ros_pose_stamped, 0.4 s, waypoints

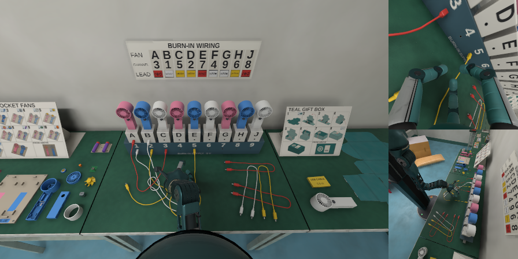R 487 52 75, 81 -15 -57, 14 -89 44, 28, tips 0 -22 152, 19 11 153, -19 11 153. Base. Head 0 46. Camera 111 1 726, 70 0 -72, 0 -100 0
pose: {position: {x: 0.4869, y: 0.0518, z: 0.0753}, orientation: {x: 0.869, y: 0.166, z: 0.434, w: 0.168}}
gripper: {position: 0.0279}
thumb: {thumb_x: 0.0000, thumb_y: -0.0223, thumb_z: 0.1523}
index: {index_x: 0.0193, index_y: 0.0111, index_z: 0.1526}
middle: {middle_x: -0.0192, middle_y: 0.0111, middle_z: 0.1527}
base: {forward: 0.0000, left: 0.0000, turn_left: 0.000}
head: {pan: 0.001, tilt: 0.798}

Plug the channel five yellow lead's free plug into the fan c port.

pose: {position: {x: 0.3752, y: 0.1095, z: 0.0568}, orientation: {x: 0.912, y: 0.044, z: 0.362, w: 0.188}}
gripper: {position: 0.0280}
thumb: {thumb_x: 0.0000, thumb_y: -0.0222, thumb_z: 0.1521}
index: {index_x: 0.0188, index_y: 0.0110, index_z: 0.1522}
middle: {middle_x: -0.0187, middle_y: 0.0108, middle_z: 0.1523}
